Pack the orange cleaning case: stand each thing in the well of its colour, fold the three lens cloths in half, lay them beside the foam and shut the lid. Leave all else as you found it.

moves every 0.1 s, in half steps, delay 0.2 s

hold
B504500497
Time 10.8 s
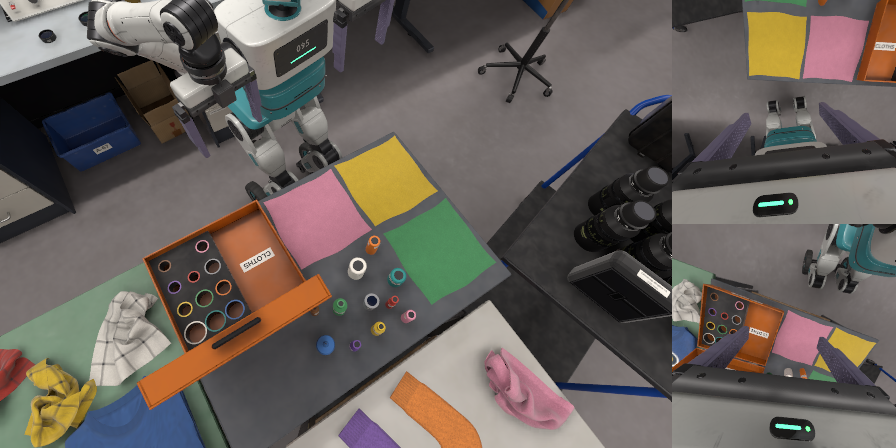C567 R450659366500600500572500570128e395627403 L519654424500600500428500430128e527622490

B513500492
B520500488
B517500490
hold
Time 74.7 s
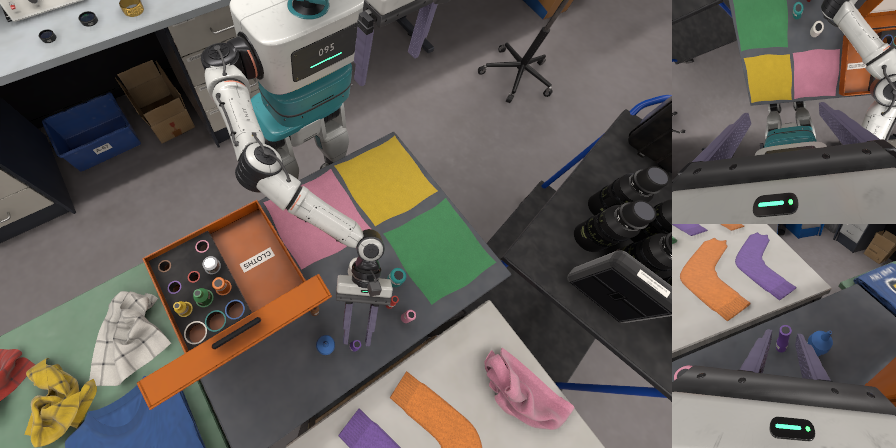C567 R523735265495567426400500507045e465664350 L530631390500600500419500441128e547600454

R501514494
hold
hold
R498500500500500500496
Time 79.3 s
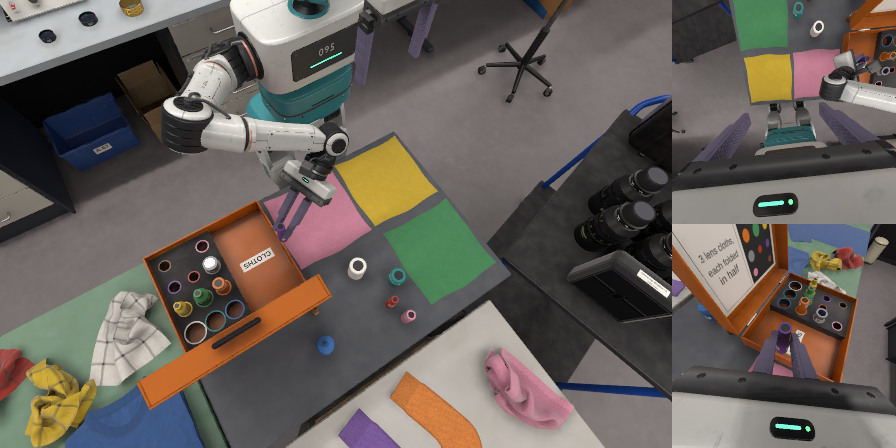C567 R471708329454567442422500563024e437633352 L530631390500600500419500441128e547600454

R403504467500514502500
R406504460500512500500
R409506456500510500500
R409506454500510502500
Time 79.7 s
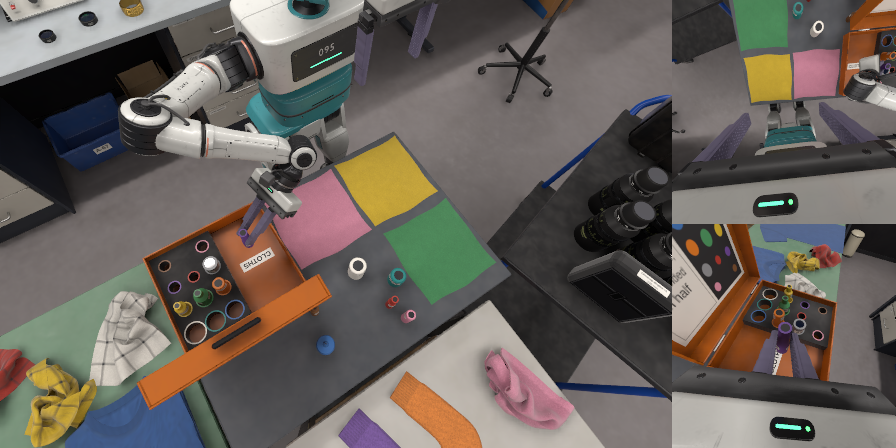C567 R448709323447567449431500572024e417637353 L530631390500600500419500441128e547600454

R411504454498510502506
R411504454498510502500e422558528
R411504454500510502500e428572529
R407506456500510502500e439566532
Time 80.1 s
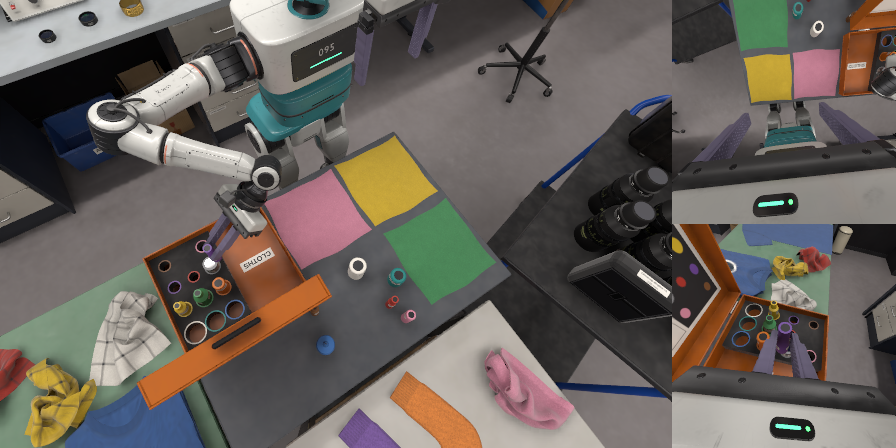C567 R429710314443567453437500577024e397645358 L530631390500600500419500441128e547600454

R409506456498510502500e445556535
R415514457498508500500e460546531
R425528460498508500506
R451548473
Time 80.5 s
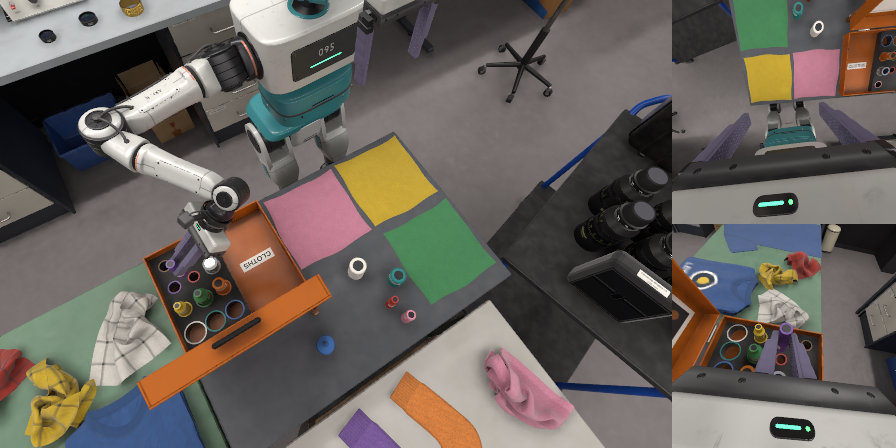C567 R406713303439568459444500583021e381662367 L530631390500600500419500441128e547600454

R481562487
R499560496500500502506
R502546500500500500500
R502524500
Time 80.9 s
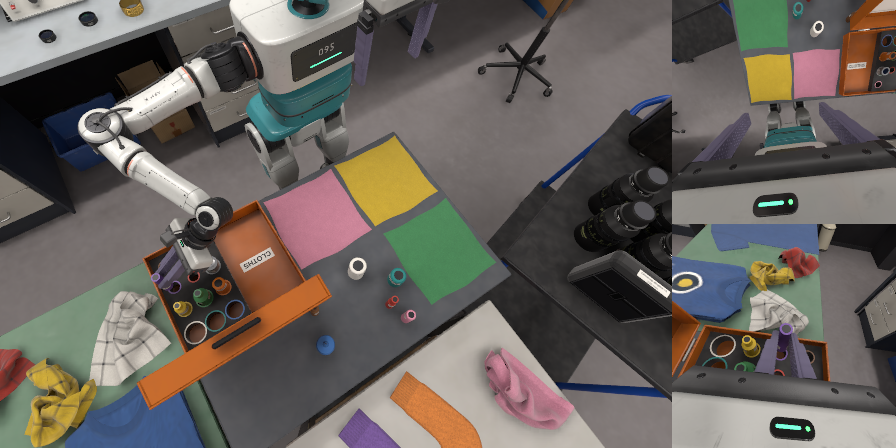C567 R399724299437567460446500584020e380664368 L530631390500600500419500441128e547600454

hold
R502500500
hold
hold
R502504502502500498500
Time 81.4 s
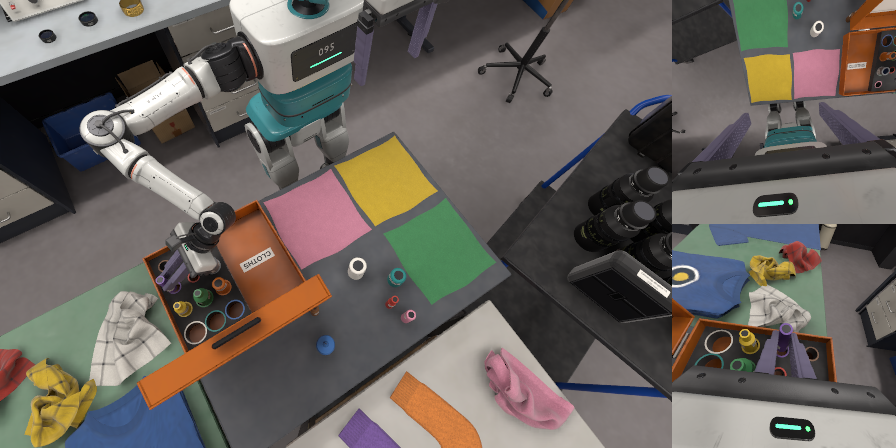C567 R399727299438567459445500584020e381664367 L530631390500600500419500441128e547600454

R502506502503500494500
hold
hold
R500500502
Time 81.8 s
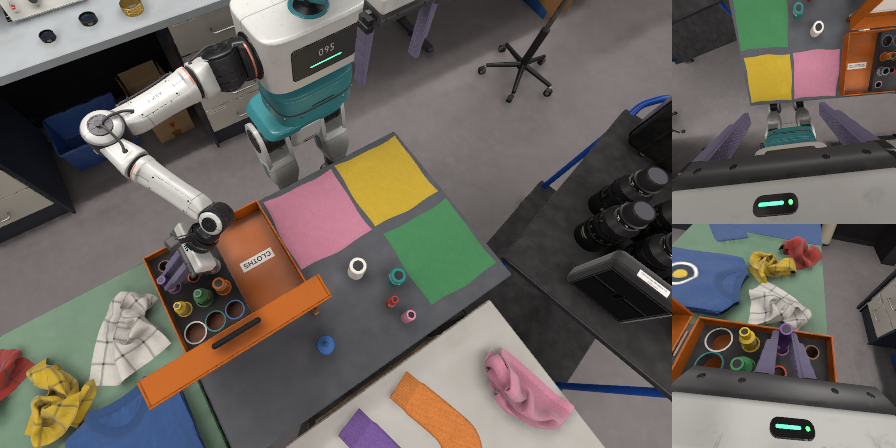C567 R400728300440569460445500584020e380665368 L530631390500600500419500441128e547600454

R500500502502500500500
hold
R500500500500500500500
hold
hold
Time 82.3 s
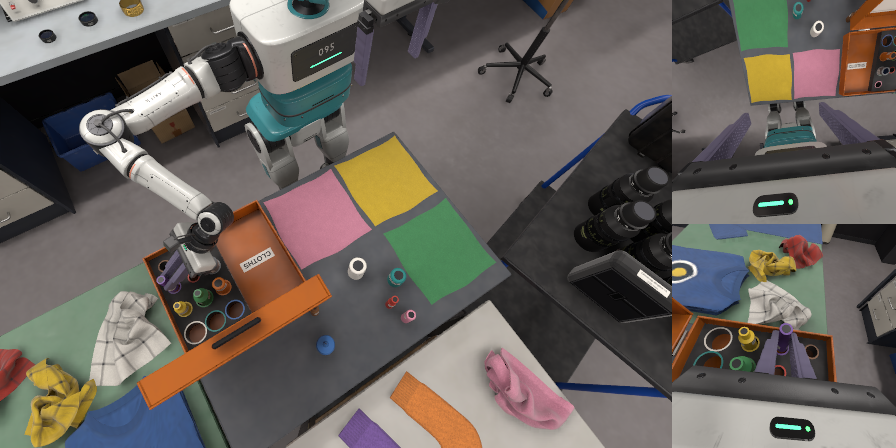C567 R400728300440569461445500584020e380665368 L530631390500600500419500441128e547600454

hold
R500510500
R500520500
R500524500
R502524500
R500524500
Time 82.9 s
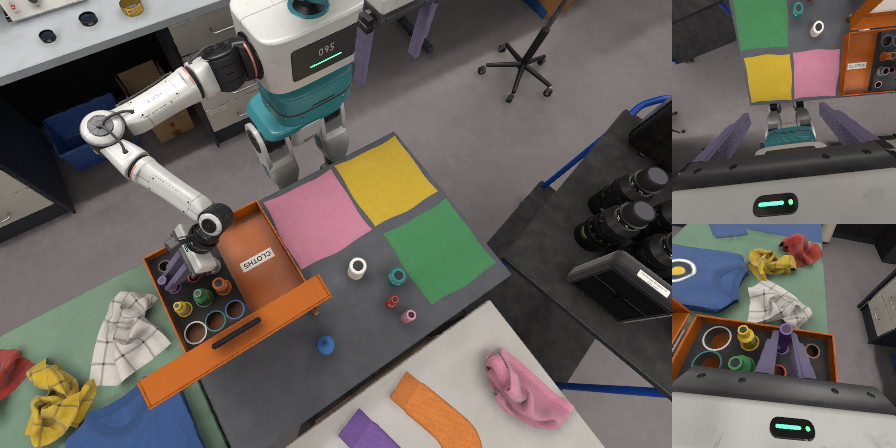C567 R399731300439569461446500584020e381665368 L530631390500600500419500441128e547600454

R500522500
R500512500
R500504502
hold
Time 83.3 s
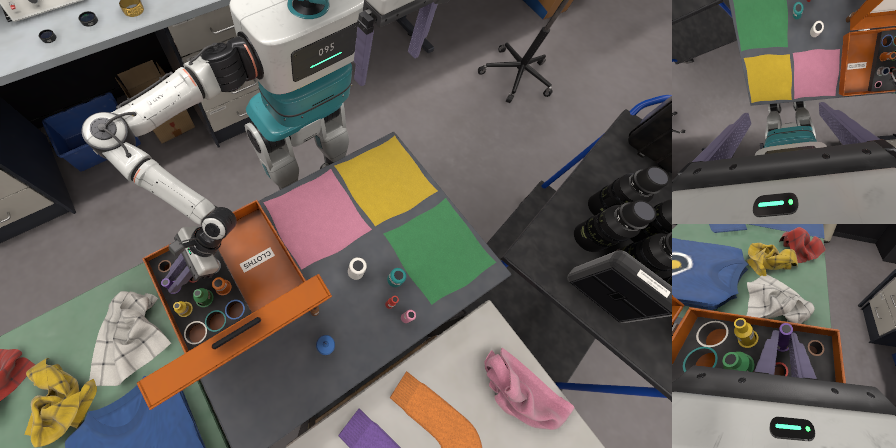C567 R400736300439569460445500584020e382665366 L530631390500600500419500441128e547600454

hold
hold
R500502500502500498510
R500502500502500498508
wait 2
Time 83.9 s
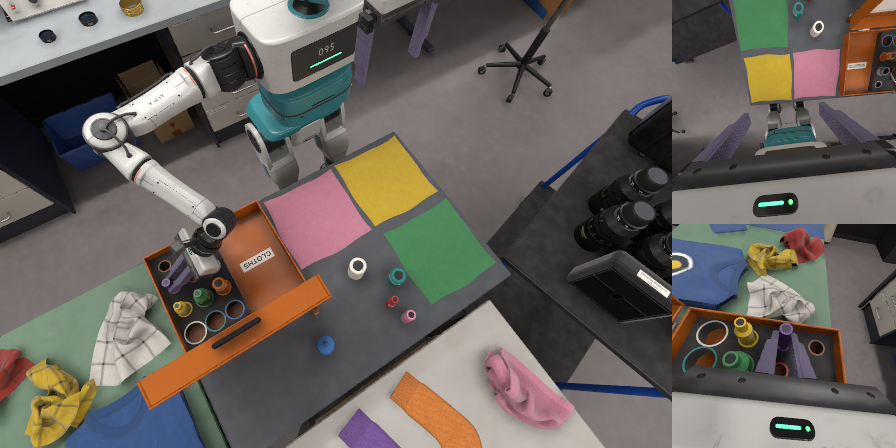C567 R400736300440569461445500584020e382665366 L530631390500600500419500441128e547600454

hold
hold
R500478500
R500456500
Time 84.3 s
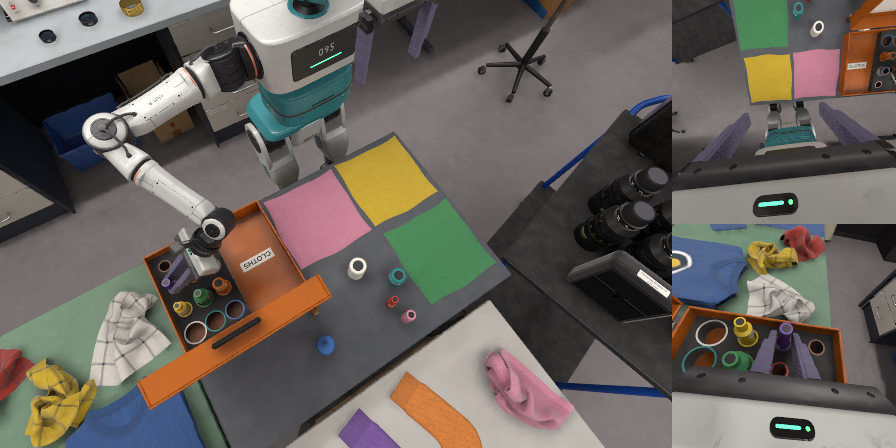C567 R400736300440570461445500584028e382665367 L530631390500600500419500441128e547600454

R500438502
R504428503500500500503
R523426507500496500500
R549434514502488498507
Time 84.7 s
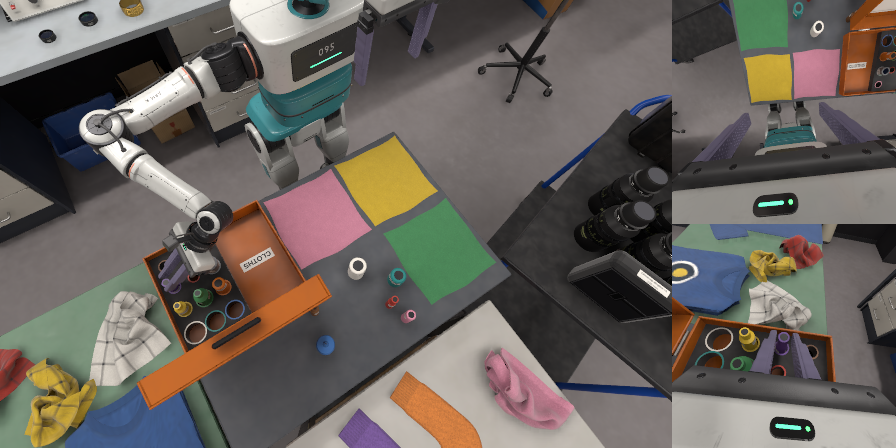C567 R400723300440570461445500584028e379665369 L530631390500600500419500441128e547600454

R572458523504482497500
R589482530506480497505
R597494531506478497500
R597496533507478495504
